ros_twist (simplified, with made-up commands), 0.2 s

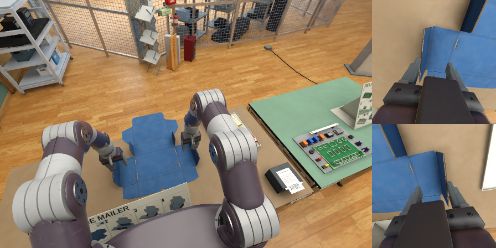R 502 -192 89, 0 4 -100, 0 -100 -4, 66. L 503 192 90, 0 -4 -100, -1 -100 4, 66. Base. Camera 14 -22 907, 61 -19 -77, -29 -96 0

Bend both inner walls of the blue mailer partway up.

right_twist: {linear: {x: -0.123, y: 0.000, z: 0.099}, angular: {x: 0.02, y: 0.39, z: 0.01}}
right_gripper: {position: 0.065}
left_twist: {linear: {x: -0.122, y: -0.001, z: 0.098}, angular: {x: -0.01, y: 0.35, z: 0.00}}
left_gripper: {position: 0.065}
cmd_vel: {linear: {x: 0.000, y: 0.000}, angular: {z: 0.00}}
